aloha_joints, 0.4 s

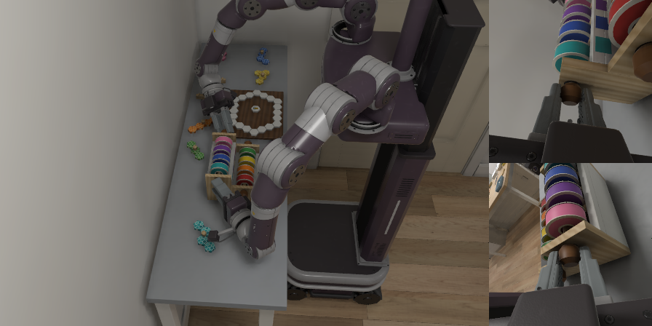R joints -8 73 14 68 -116 -70 67, 440 54 101, -34 81 -48, 81 -1 -58, 24. L joints 47 86 16 73 -102 -91 -85, 442 275 100, 58 -82 -1, 0 1 -100, 24. Torso joints 801. Base. Camera 310 1069 1106, 5 -66 -75, -100 -7 0
[0.817, 1.495, 0.280, 1.274, -1.772, -1.582, -1.484, 0.26, -0.135, 1.280, 0.246, 1.183, -2.021, -1.221, 1.171, 0.26, 0.801, 0.000, 0.000, 0.000]

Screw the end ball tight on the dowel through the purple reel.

[0.810, 1.587, 0.271, 1.172, -1.759, -1.696, -1.599, 0.42, -0.130, 1.382, 0.188, 1.086, -2.056, -1.339, 1.352, 0.42, 0.801, 0.000, 0.000, 0.000]
